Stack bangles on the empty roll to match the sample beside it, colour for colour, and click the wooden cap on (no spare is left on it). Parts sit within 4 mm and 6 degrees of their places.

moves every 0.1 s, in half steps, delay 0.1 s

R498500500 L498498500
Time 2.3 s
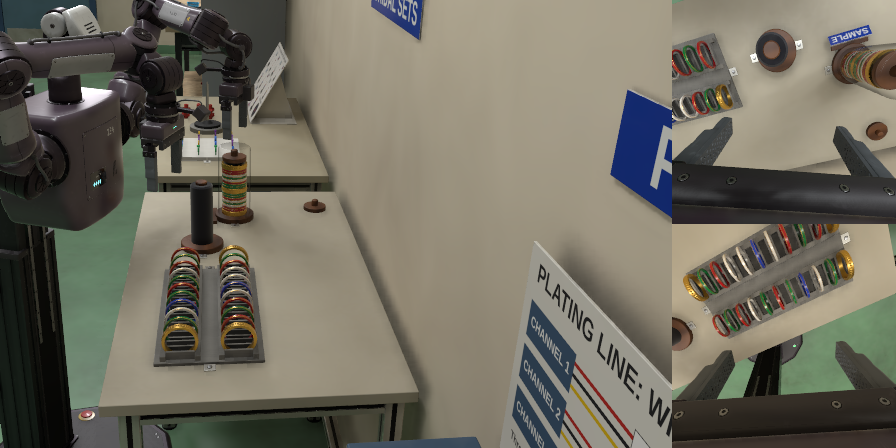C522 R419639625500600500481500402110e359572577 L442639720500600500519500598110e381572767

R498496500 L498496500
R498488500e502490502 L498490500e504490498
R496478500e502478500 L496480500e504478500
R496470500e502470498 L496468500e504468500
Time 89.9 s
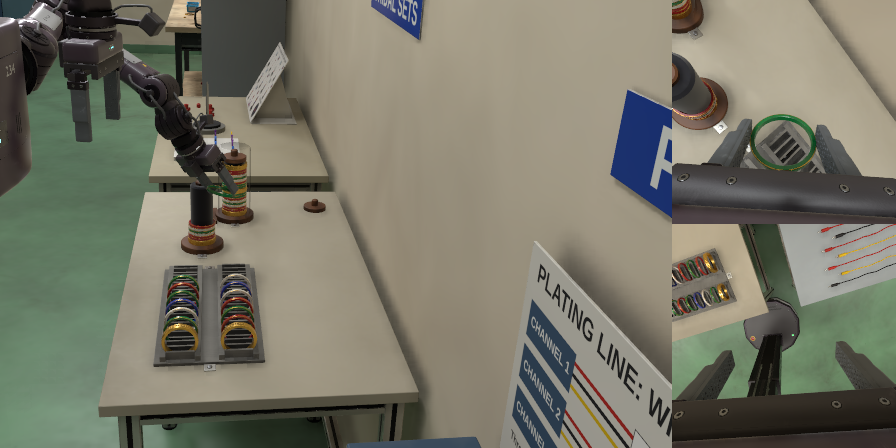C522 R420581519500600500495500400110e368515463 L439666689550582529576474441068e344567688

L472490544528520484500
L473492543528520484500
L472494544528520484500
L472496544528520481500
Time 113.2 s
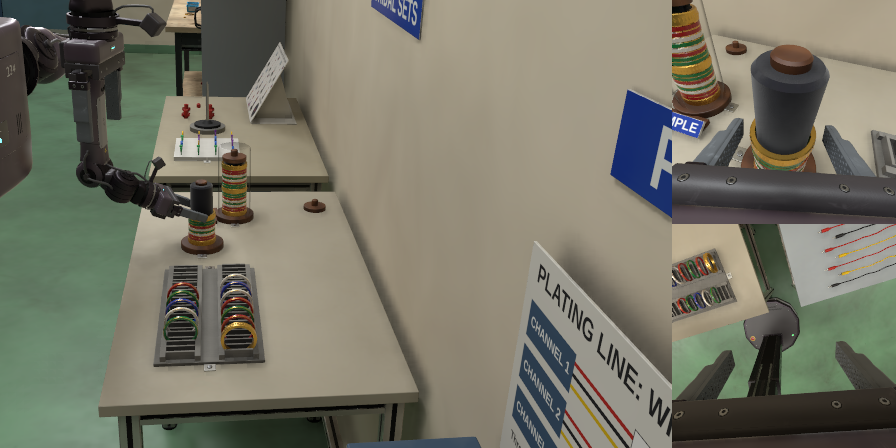C522 R421581519500600500495500400110e368515463 L419693716582542538542500409086e363590688

L453488450477484512500
L476488440473480514500
L498490432470480515500
L509492428470480515500
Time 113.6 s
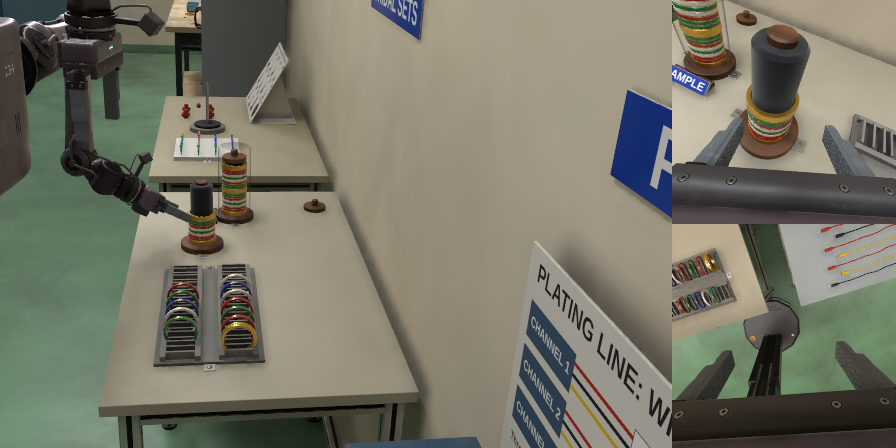C522 R420581519500600500495500400110e368515463 L411690704573556539554489416086e356579689

L512492428472482516500
L512494430472482516500
L511496429470480515500
L512496428470480515500
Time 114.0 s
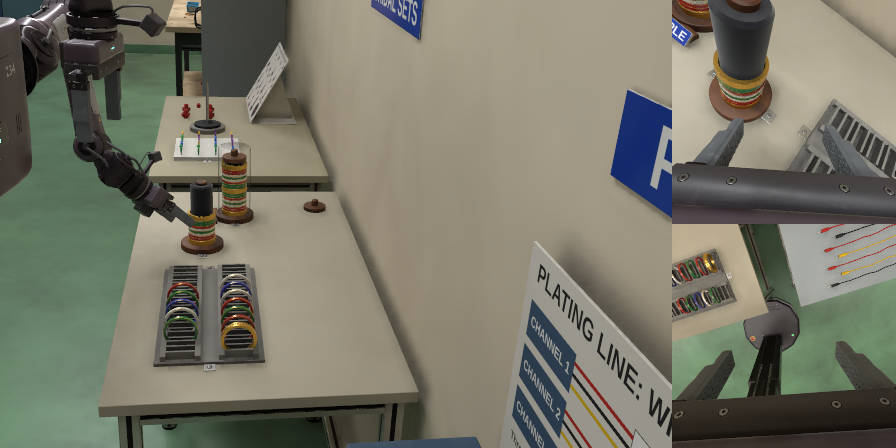C522 R420581519500600500495500400110e368515463 L414689689560572535567479429086e350570688

L512496428472482516500
L511498429472482516500
L511500429471480517500
L512500428471480517500
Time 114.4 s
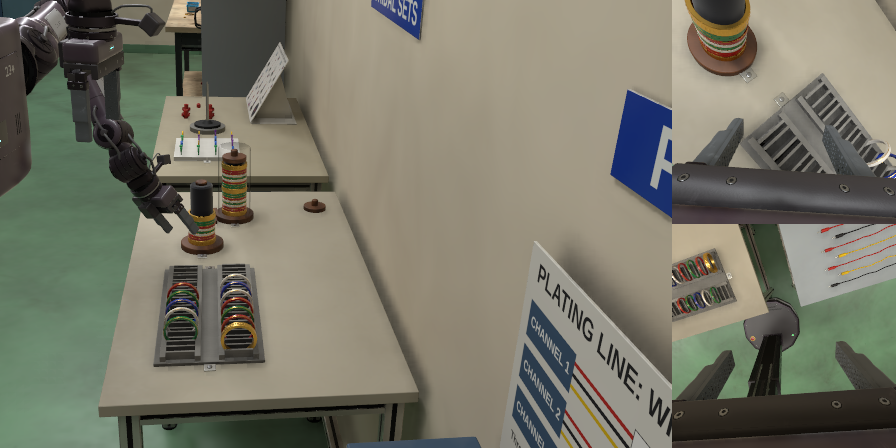C522 R420581519500600500495500400110e368515463 L417689673546585526579473445086e348568688

L512500428472480516500
L509502428472480516500
L509502428472480516500
L509502428472480516500
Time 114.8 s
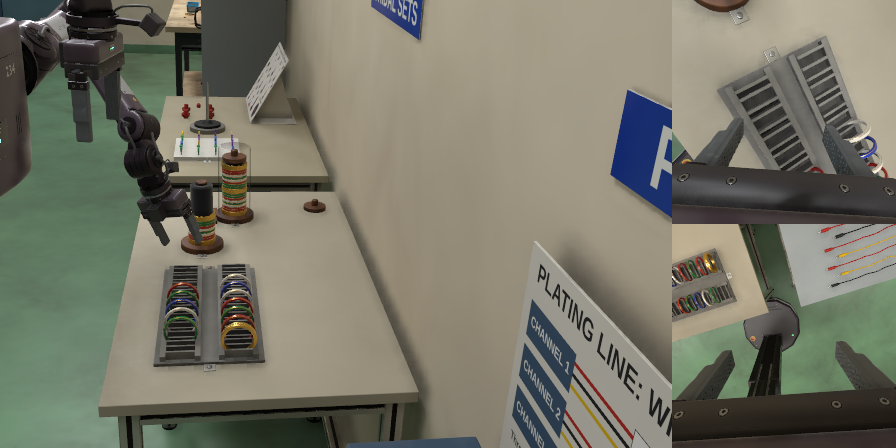C522 R420581519500600500495500400110e368515463 L420689657533594512589473464086e353573689

L510502426472480516500
L510500426472480516500
L513500426470480515500
L512504428470480515500
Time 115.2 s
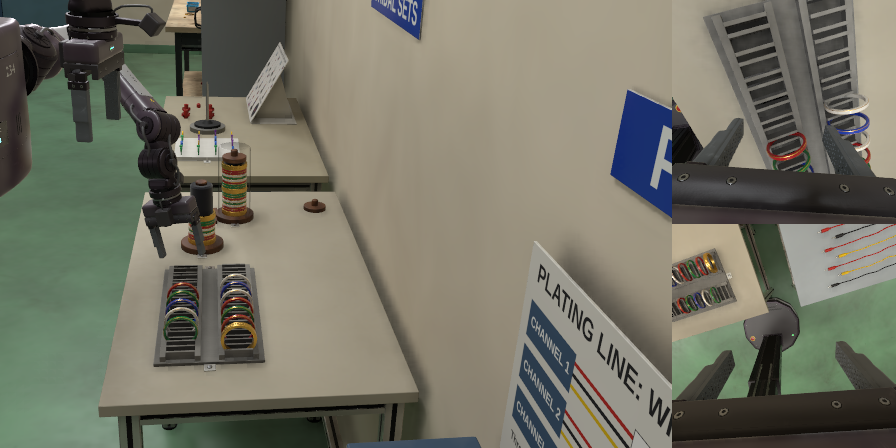C522 R420581519500600500495500400110e368515463 L423689641521598495596479484086e362580689

L510506426472480516500
L511516429472480516500
L510526433472482513500
L506536448474484513500
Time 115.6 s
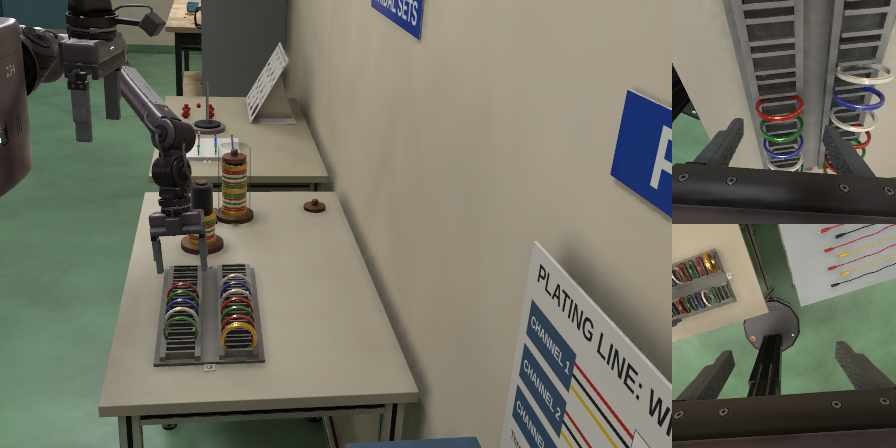C522 R420581519500600500495500400110e368515463 L426693626512596476599489503086e371586687

L503544464477484512500
L500546477480486509500
L498546486485490506500
L498542493
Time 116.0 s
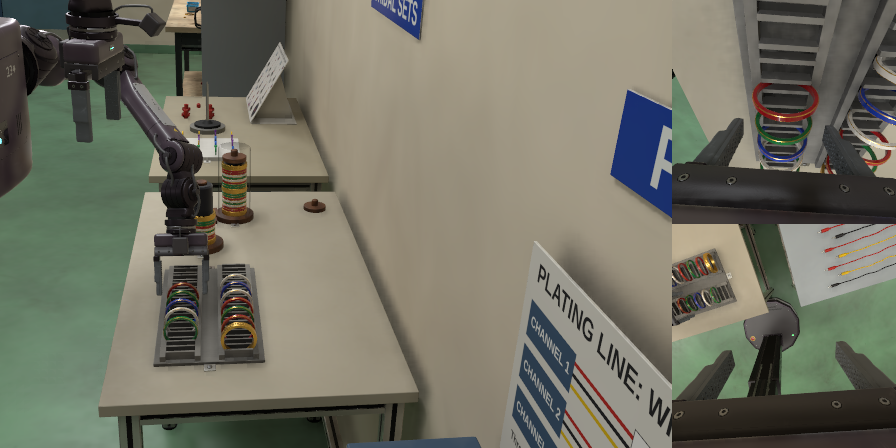C522 R420581519500600500495500400110e368515463 L427703619507592462599499515086e376592684

L498536496
L498520496
hold
L498498499500500500500
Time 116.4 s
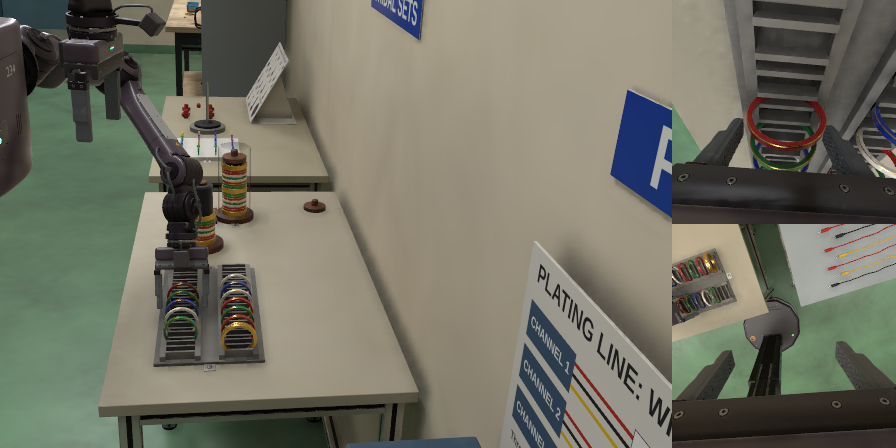C522 R420581519500600500495500400110e368515463 L427709618507591460599500516086e378597683

hold
hold
L497498497500500500476
hold
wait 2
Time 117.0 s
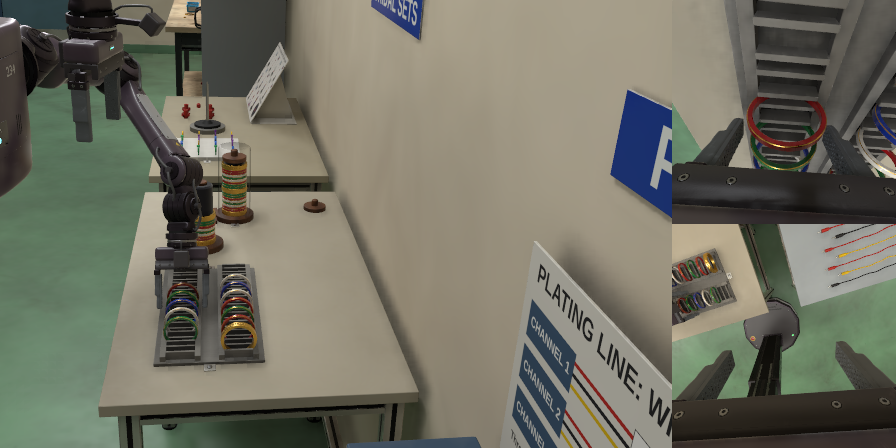C522 R420581519500600500495500400110e368515463 L427709618507591460599500516084e378597683

hold
hold
L498494499
L498472499501500498492
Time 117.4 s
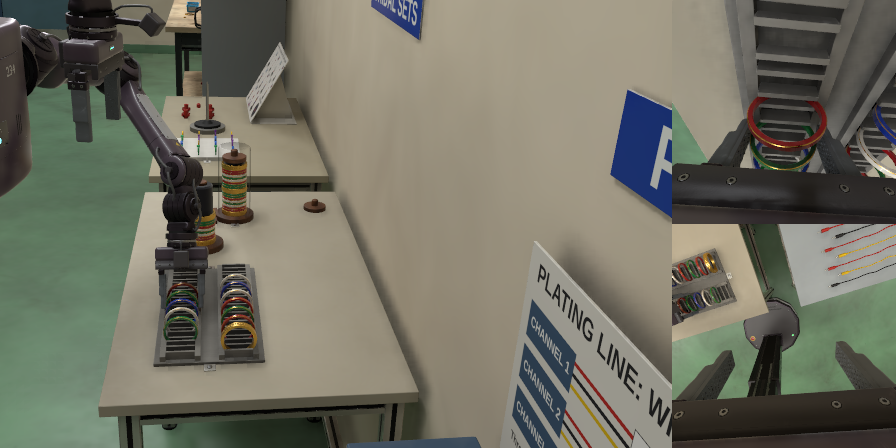C522 R420581519500600500495500400110e368515463 L427709618506591460599500516068e378597683

L498448499504502498500
L500434500512508494500
L500430503522514489500
L499432514526518487500
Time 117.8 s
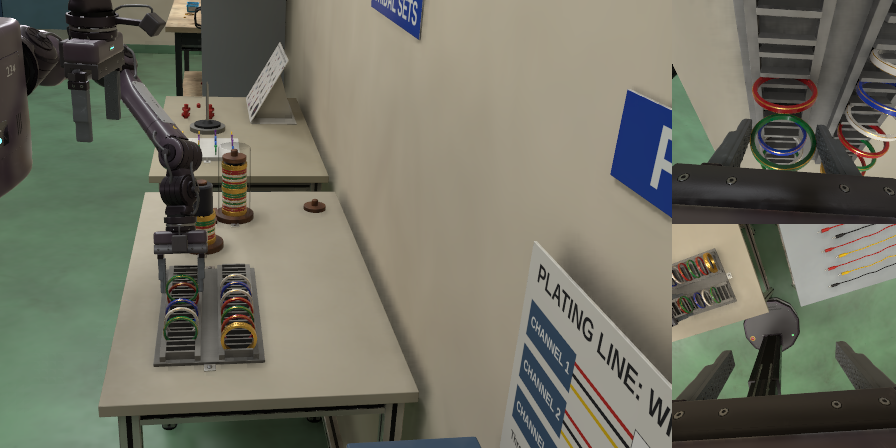C522 R420581519500600500495500400110e368515463 L427698618508594466599495512068e376592684

L499434530527520486500
L496444546528520484500
L496454559530520485500
L496466566530520485500
